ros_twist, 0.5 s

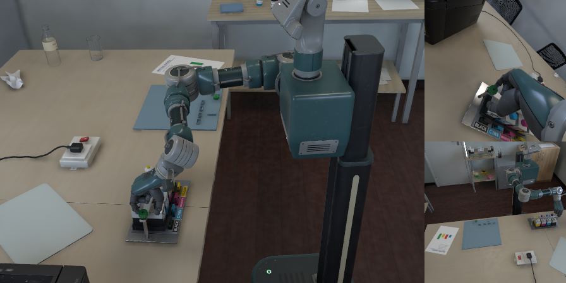R 508 166 861, 1 0 -100, 99 -13 1, 22, tips 16 25 124, 15 79 127, 6 43 74, -10 40 66, -21 39 60. Base. Camera 311 1151 1768, 1 -82 -57, -100 3 -5

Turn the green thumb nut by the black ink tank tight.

twist: {linear: {x: 0.033, y: -0.034, z: 0.002}, angular: {x: 0.00, y: 0.00, z: 0.00}}
gripper: {position: 0.017}
thumb: {thumb_x: 0.000, thumb_y: 0.000, thumb_z: 0.000}
index: {index_x: 0.000, index_y: 0.000, index_z: -0.001}
middle: {middle_x: 0.000, middle_y: 0.000, middle_z: 0.000}
ring: {ring_x: 0.000, ring_y: 0.000, ring_z: 0.000}
little: {little_x: 0.000, little_y: 0.000, little_z: 0.000}
cmd_vel: {linear: {x: -0.001, y: -0.001}, angular: {z: -0.003}}
